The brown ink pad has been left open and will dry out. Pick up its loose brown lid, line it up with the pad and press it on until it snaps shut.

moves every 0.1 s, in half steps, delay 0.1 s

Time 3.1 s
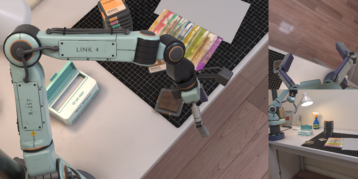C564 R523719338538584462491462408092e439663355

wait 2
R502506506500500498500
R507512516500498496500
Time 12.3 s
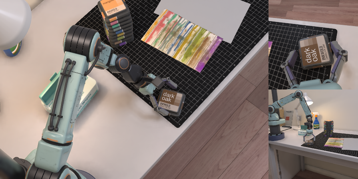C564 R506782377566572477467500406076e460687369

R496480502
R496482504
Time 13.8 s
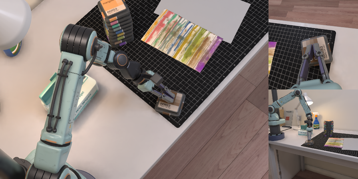C564 R506778378566572477467500406000e459683368

R500504500
R500508502
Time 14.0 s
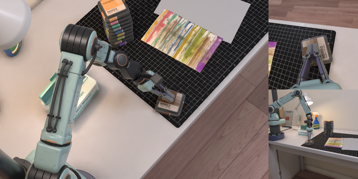C564 R506778378566572477467500406000e459683368

R500512502
R498516500
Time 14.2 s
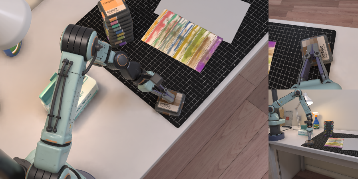C564 R506779378566572477467500406000e459684368

R498518498
R498522498
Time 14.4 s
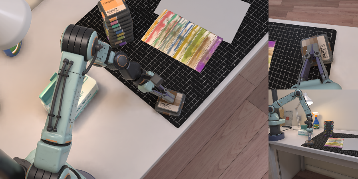C564 R506780378567571477467501406000e459685369

R496528498
R496532498
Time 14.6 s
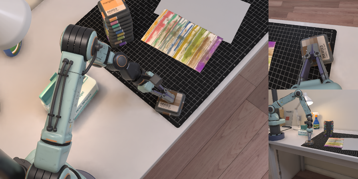C564 R506780378567570477467501406000e459685369

R496534498
hold
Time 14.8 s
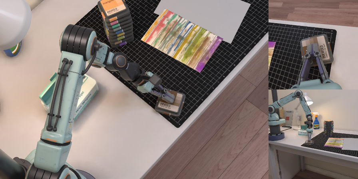C564 R506780378568570477466501406000e458686369

R498526498
R498514498
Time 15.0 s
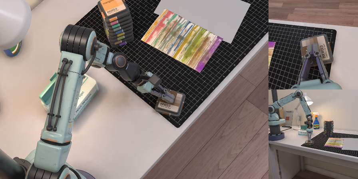C564 R506780378568569476466501406000e458686369

R500502500
R500488500
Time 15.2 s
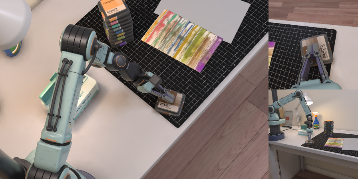C564 R506780378567571477467501406000e459685369

R500482500
R500484500
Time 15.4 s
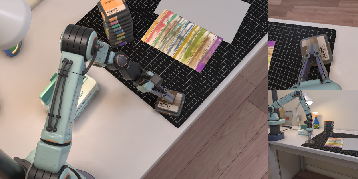C564 R506778378566572477467500406000e459684368

hold
R500498500
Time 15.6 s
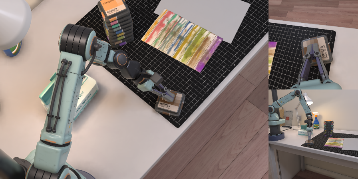C564 R506778378566572477467500406000e459683368

hold
R500498500500500500540
R500488500500500500540
R498474502500500500540
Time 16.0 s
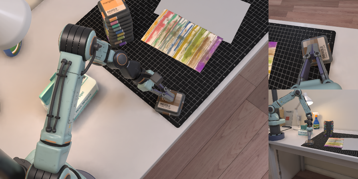C564 R506777378566572477467500406000e459682367

R488454505500500500540
R478440507500500500540
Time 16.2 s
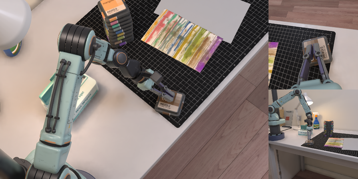C564 R505776378566572477467500406009e458681367

R471440510500500500540
R469450510500500500540
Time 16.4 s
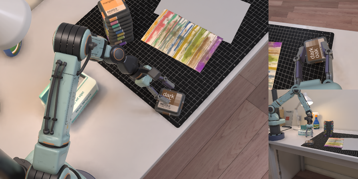C564 R504770378566572477467500406047e456677364

R473466510500500500531
R480480507
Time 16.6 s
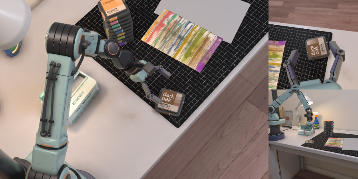C564 R500764380566572477467500406088e453672362

R490490505
hold
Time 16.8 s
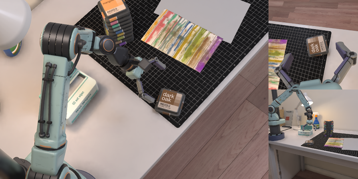C564 R499763380566572477467500406092e452672362

hold
hold
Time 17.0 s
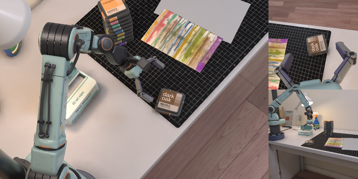C564 R498762380566572477467500406092e452672362

hold
hold
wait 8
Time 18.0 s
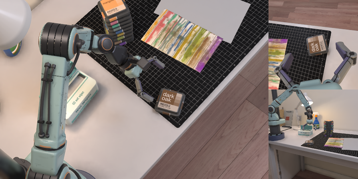C564 R498762380566572477467500406092e452672362

hold
hold
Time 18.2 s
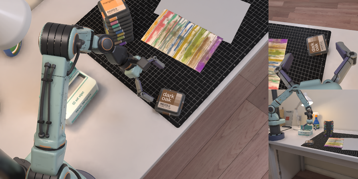C564 R498762380566572477467500406092e452672362

done
